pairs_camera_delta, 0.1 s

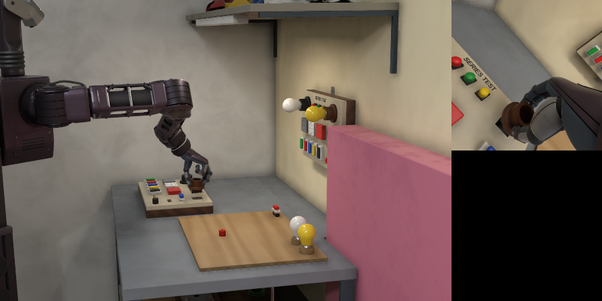R -91 99 2052, 1 98 18, 94 -8 34, 31, tips 12 16 104, 20 60 105, 5 59 105, -8 36 47, -19 35 43. Base. Camera 564, -2 -98 -18

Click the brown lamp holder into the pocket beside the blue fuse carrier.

position x=+1 y=+12 z=+1 rotation rx=-3.3 ry=+1.0 rz=-5.0 grip=-15 thumb thumb_x=+1 thumb_y=+10 thumb_z=-2 index index_x=-1 index_y=-7 index_z=-2 middle middle_x=+0 middle_y=-4 middle_z=-1 ring ring_x=+0 ring_y=+0 ring_z=+0 little little_x=+0 little_y=+0 little_z=+0 | base forward=+0 left=+0 turn_left=+0.0
